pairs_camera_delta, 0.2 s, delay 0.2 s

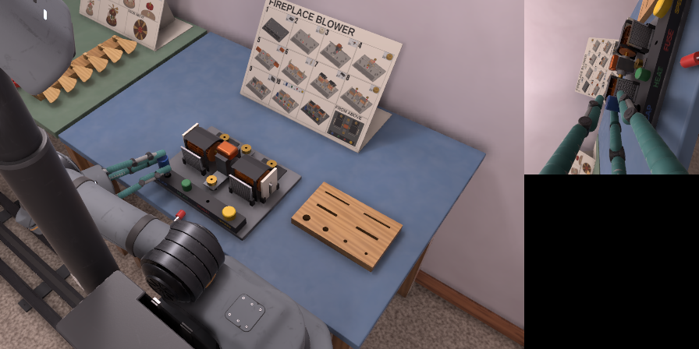R -249 -33 1152, 80 -40 44, 49 87 -10, 32. Base. Camera 940, -3 -65 -76

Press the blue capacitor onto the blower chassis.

position x=+3 y=+3 z=+3 rotation rx=+0.3 ry=+0.5 rz=-0.5 grip=-10 | base forward=+0 left=+0 turn_left=+0.0
